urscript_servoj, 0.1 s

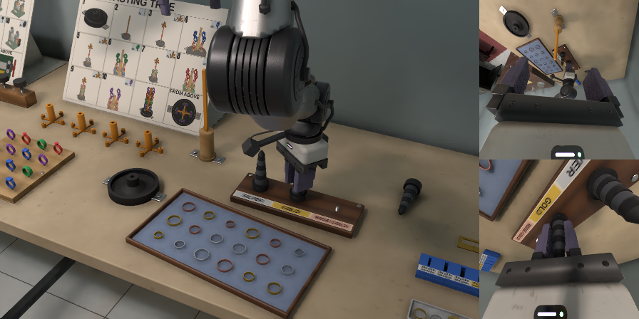R joints -36 5 1 98 5 -63 43, 123 -270 63, 0 0 -100, 68 73 0, 20. L joints 23 20 -62 118 46 -102 117, 279 14 319, -20 -18 -96, 67 -74 0, 94. Torso joints 726. Base. Camera -669 -430 670, 77 27 -57, 34 -94 0
servoj([-0.6227, 0.0906, 0.0089, 1.7167, 0.0868, -1.0966, 0.7534]) # right
rq_move(201) # right
servoj([0.4022, 0.3565, -1.0881, 2.0632, 0.8058, -1.7782, 2.0431]) # left
rq_move(0) # left
set_torso([0.726])
set_base([0.000, 0.000, 0.0000])

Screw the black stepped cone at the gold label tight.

servoj([-0.6221, 0.0832, 0.0114, 1.7134, 0.0818, -1.0934, 0.7635]) # right
rq_move(171) # right
servoj([0.4018, 0.3572, -1.0880, 2.0645, 0.8058, -1.7784, 2.0434]) # left
set_base([0.000, 0.000, -0.0002])
